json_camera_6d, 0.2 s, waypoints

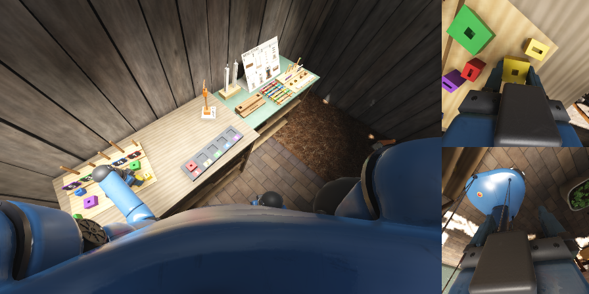R 186 306 736, 0 47 88, 99 -12 7, 94. L -469 186 824, 9 33 94, 85 47 -25, 50. Base. Camera 1648, 0 -48 -88
{"right": {"position": [0.186, 0.306, 0.736], "rotation": [-0.139, -0.873, 0.467, 0.990, -0.121, 0.067], "gripper": 0.094}, "left": {"position": [-0.469, 0.186, 0.824], "rotation": [0.522, -0.818, 0.240, 0.848, 0.467, -0.252], "gripper": 0.050}, "base": [0.000, 0.000, 0.000]}

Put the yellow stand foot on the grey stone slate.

{"right": {"position": [0.186, 0.306, 0.736], "rotation": [-0.139, -0.873, 0.467, 0.990, -0.121, 0.067], "gripper": 0.094}, "left": {"position": [-0.469, 0.186, 0.824], "rotation": [0.522, -0.818, 0.241, 0.848, 0.467, -0.251], "gripper": 0.039}, "base": [0.000, 0.000, 0.000]}
